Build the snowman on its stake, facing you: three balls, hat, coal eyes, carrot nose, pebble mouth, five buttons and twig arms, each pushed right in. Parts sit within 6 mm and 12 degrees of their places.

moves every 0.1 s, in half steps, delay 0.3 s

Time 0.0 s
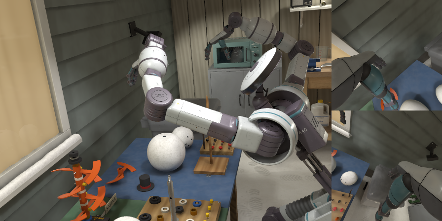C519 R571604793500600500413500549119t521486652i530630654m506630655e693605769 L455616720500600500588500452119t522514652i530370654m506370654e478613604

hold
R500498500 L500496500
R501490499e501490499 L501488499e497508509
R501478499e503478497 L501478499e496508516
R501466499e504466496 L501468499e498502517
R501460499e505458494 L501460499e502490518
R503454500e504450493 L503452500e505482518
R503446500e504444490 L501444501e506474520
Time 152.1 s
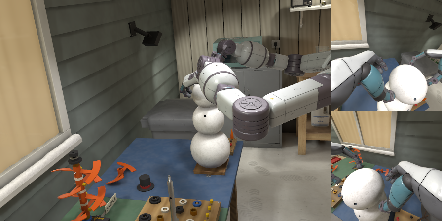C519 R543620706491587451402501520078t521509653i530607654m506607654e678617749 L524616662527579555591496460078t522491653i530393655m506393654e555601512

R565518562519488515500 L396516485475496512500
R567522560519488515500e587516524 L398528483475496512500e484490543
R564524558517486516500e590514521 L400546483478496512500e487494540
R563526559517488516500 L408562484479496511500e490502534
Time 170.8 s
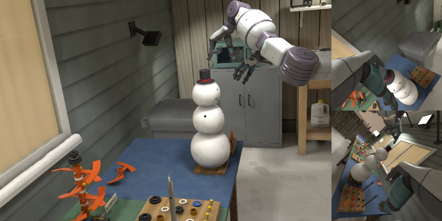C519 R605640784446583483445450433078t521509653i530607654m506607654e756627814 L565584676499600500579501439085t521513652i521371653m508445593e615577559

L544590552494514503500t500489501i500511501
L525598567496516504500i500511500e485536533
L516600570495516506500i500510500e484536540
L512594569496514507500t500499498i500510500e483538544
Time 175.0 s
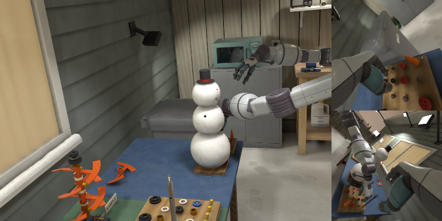C519 R605641784446583483445450433078t521509653i530607654m506607654e756627814 L555719750463593492521500402014t522466653i523418655m508445593e619634628

L499512499500502500500
L499512499
L501514499
L500512500
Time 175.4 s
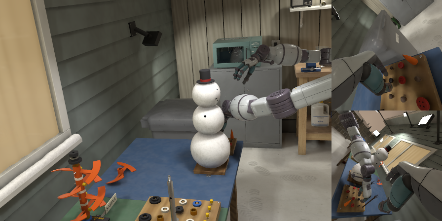C519 R605641784446583483445450433078t521509653i530607654m506607654e756627815 L554721750463593492521500402014t522466653i523418655m508445593e619635629

L500512500
L500510500
L500514500
L500514500
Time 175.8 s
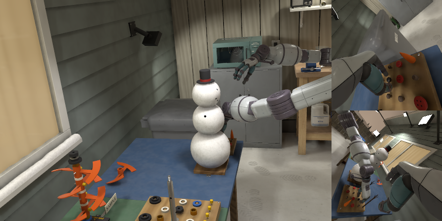C519 R605641784446583483445450433078t521509653i530607654m506607654e756627814 L554724750463593493520500402014t522466653i523418655m508445593e620636629

L500514500
L500500500
hold
hold
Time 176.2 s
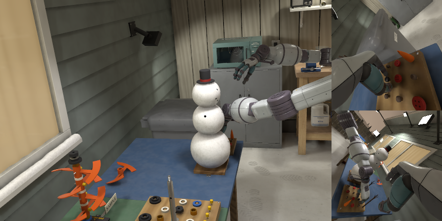C519 R605641784446583483445450433078t521509653i530607654m506607654e756627814 L554726750463593493521500402014t522466653i523418655m508445593e621637630

hold
hold
hold
L501498501
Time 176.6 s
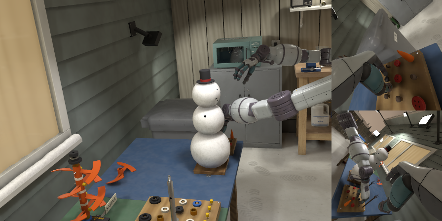C519 R605641784446583483445450433078t521509653i530607654m506607654e756627814 L554726750463593493520500402014t521466653i523418655m508445593e621638630

L503498503500498500500t500498500i500501500
Lt500494500i500505500
hold
Lt500495500i500505500
Lt500495500i501505500
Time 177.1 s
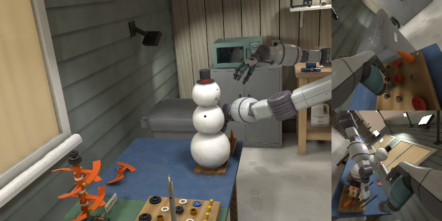C519 R605641784446583483445450433078t521509653i530607654m506607654e756627814 L555725750464593492521500402013t521465653i523418655m508445593e621638630

Lt500495500i501505500
Lt500498499i500502499
Lt501495498i501505498m500500498
Lt501492497i501508497m500501496
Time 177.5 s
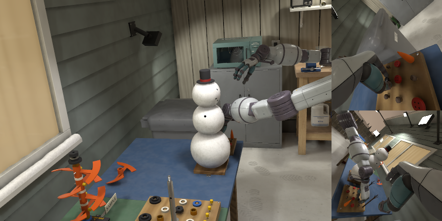C519 R605641784446583483445450433078t521509653i530607654m506607654e756627814 L555725750463593492521500402005t521460654i524424655m508445593e621638630

Lt501491497i501509497
L500494500m500500496
L501468499t501491498m500500496
L503436497500500503500i501508498m500500496
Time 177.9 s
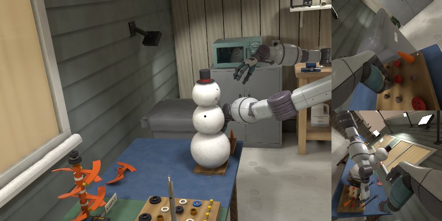C519 R605641784446583483445450433078t521509653i530607654m506607654e756627814 L555725750463593492521500402004t522459653i524424655m508446590e621638630

L514412488506498514500m500500496
L530408476513496524500
L554416460518494531500m500500496
L566422450518492533500e501532388
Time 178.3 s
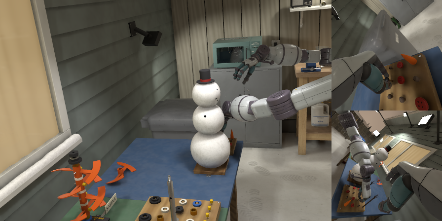C519 R605641784446583483445450433078t521509653i530607654m506607654e756627814 L555717750462592493521501402003t521459653i524425654m508446586e618634624

L575426444518492533500m500500496
L575428444518494533500
L573430443518494533500m500499498
L569430441517494535500e526540423
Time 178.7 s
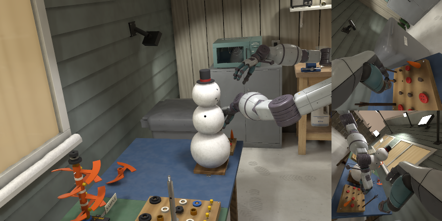C519 R605641783446583483445450433078t521509653i530607654m506607654e756627814 L565700742443582501524517404003t521459653i524424655m508446581e617639602

L560428436517492535500e525532427
L552426431517492535500e526528429
L540430425518492536500e529528426
L527428421518492536500e530520424
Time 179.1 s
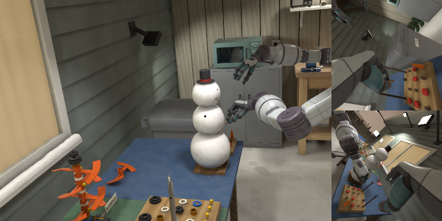C519 R605641784446583483445450433078t521509653i530607654m506607654e756627814 L578684731426567508521534408004t521459653i524424655m508445579e622647586

L512430418518492536500e529512423
L500430415517492535500e527506421
L493434414517492535500e527502421
L488432414517492535500e529496423
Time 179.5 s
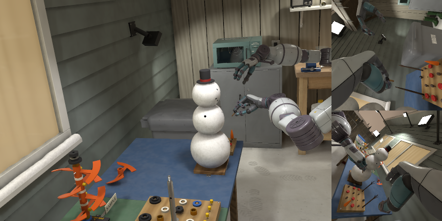C519 R605641784446583483445450433078t521509653i530607654m506607654e756627814 L585668716412546511515550415004t521459653i524424655m508445579e628651570

L483432413517492535500e529490426
L483434413517492535500e529488428
L485436411518494533500e528486430
L483434413518494533500e526484434
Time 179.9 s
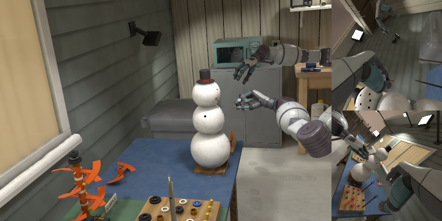C519 R605640784446583483445450433078t521509653i530607654m506607654e756627814 L583653699404524511506563422004t521459653i524424655m508445579e633649554

L482432414517492535500e524480440
L481432416517492535500e523476447
L474436420517492535500e517476456
L464442430515494531500e512478467
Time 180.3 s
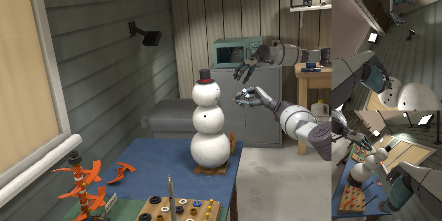C519 R605641784446583483445450433078t521509653i530607654m506607654e756627815 L580638681400501509494572431004t521459653i524424655m508445579e638646541

L454462462511496521500e498488490
L452482490505496510500e490494510
L462500508
L473498508
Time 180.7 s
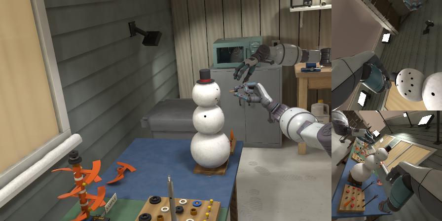C519 R605641783446583483445450433078t521509653i530607654m506607654e756627815 L575624666402479504481576438004t521459653i524424655m508445579e640641534

L486502503
L496500502501500501500
hold
L500500500500500500500
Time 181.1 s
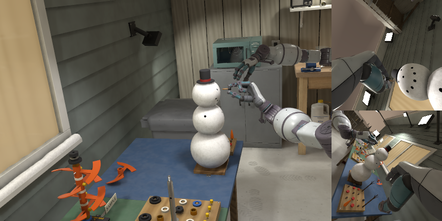C519 R605641784446583483445450433078t521509653i530607654m506607654e756627814 L567623667403476503480576439004t521459653i524424655m508445579e639641536

hold
hold
hold
L487504505501502501500
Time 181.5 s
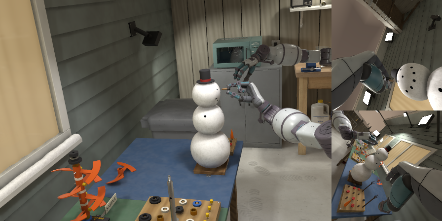C519 R605641784446583483445450433078t521509653i530607654m506607654e756627814 L567623667403476503479577439004t521459653i524424655m508445579e638641536

L475506509502504504500
L471506511502504504500
L472504509500504503500
L475502509
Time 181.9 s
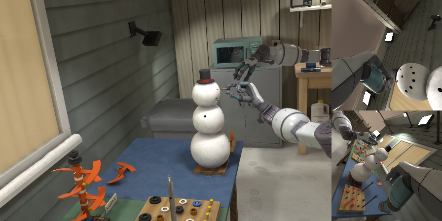C519 R605641783446583483445450433078t521509653i530607654m506607654e756627814 L565624668403475504478577440004t521459653i524424655m508445579e638642538

L476500508
L479500508t502492498e489494512
L480500506
L485500505
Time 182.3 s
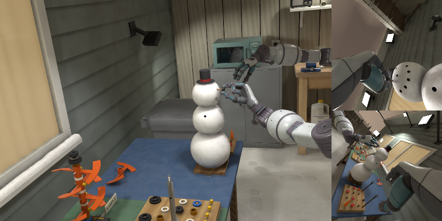C519 R605641784446583483445450433078t521509653i530607654m506607654e756627814 L560624670404473505475577440004t521459653i524424655m508445579e636642540

Lt502494498i501506498
Lt500498499i500502499
L500502500t500501500i500499500
L500504500
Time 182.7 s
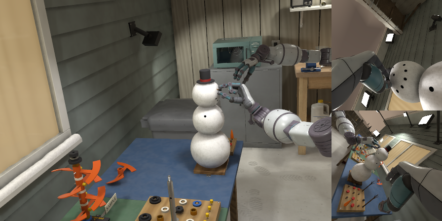C519 R605641784446583483445450433078t521509653i530607654m506607654e756627814 L557624671404473505476577441004t522459653i524424655m508445579e635641542

Lt500501500i500499500
L500504500t500501500i500499500
L504502498t500503500i500497500
L522502491t500504500i499496500
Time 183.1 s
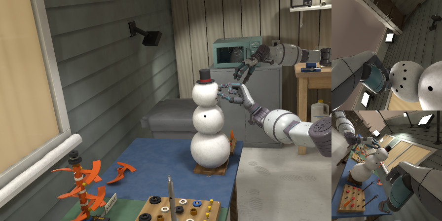C519 R605641784446583483445450433078t521509653i530607654m506607654e756627814 L557625671404473505476577440006t522460653i524423655m508445579e635641542

L539500485t500504500m500500502
L532510478i500499500m500501507
L512518478m500501506
L495524479m500503506
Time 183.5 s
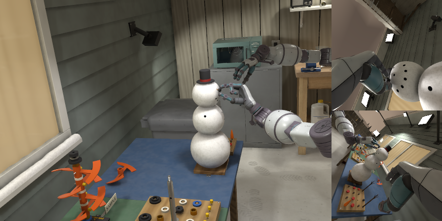C519 R605641784446583483445450433078t521509653i530607654m506607654e756627814 L560625669404474505476576440012t522464653i523419655m508445579e637642539

L490520485m500500507
L486510495e496494502
L484502502m500498505
L487496505
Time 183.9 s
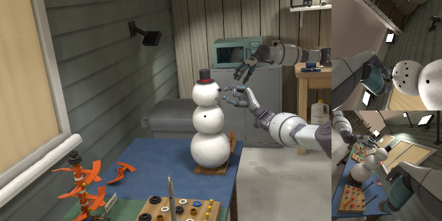C519 R605641784446583483445450433078t521509653i530607654m506607654e756627814 L561629665404473505476577440011t521465653i523419655m509447587e639642536

Lm500500502
Lm500500501
hold
hold
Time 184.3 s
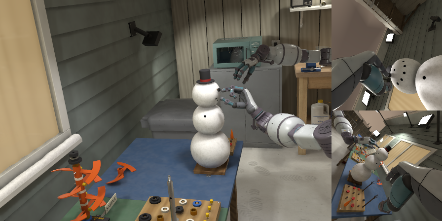C519 R605641784446583483445450433078t521509653i530607654m506607654e756627814 L559629666404473505476577440012t521465653i523419655m509446592e638641538

hold
L530508501501500496500t500501500i500499500
L557518507503500489500
L559534534502500477500i499499500
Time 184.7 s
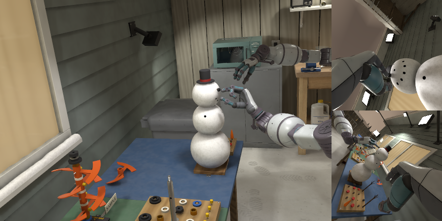C519 R605641784446583483445450433078t521509653i530607654m506607654e756627814 L559629666404473505476577440012t521465653i523419655m509446593e638641537

L541544561503498467500e493538543
L529554580505498460500e485544563
L526558583504500457500e488546568
L528556581503500459500e491546571
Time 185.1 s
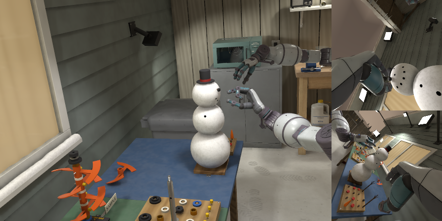C519 R605640783446583483445450433078t521509653i530607654m506607654e756627814 L569635671401487504487580442013t521466653i523418655m509446593e639647540

L528556578503500459500e491544574
L528556578505500460500e492540578
L528556578506500459500e494538579
L526556580504500457500e495536581
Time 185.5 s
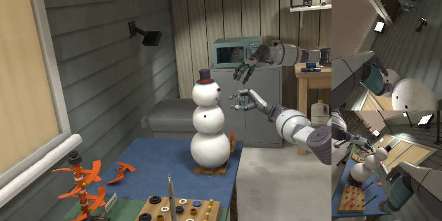C519 R605641784446583483445450433078t521509653i530607654m506607654e756627815 L574648688401516504511582444014t521466653i523418655m509446593e637656555

L524558580504500457500e500536582
L521556577503500459500e500532582
L516554576503500459500e501526581
L508558573503500459500e501522578
